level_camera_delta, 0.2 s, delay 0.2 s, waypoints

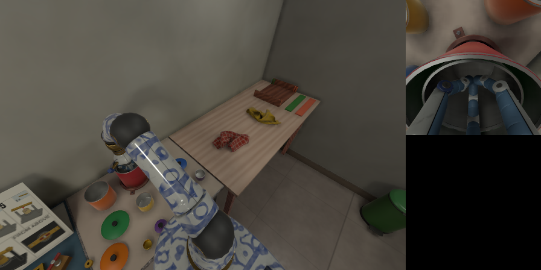R -387 725 470, 1 100 0, -71 1 71, 1, tips 0 -8 147, 7 4 147, -8 5 147. Base. Head -44 45. Camera 812, 0 71 71, 100 0 0

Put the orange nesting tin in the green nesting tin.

R500491500500500500499t500505498i493495497m506497497 B500500500
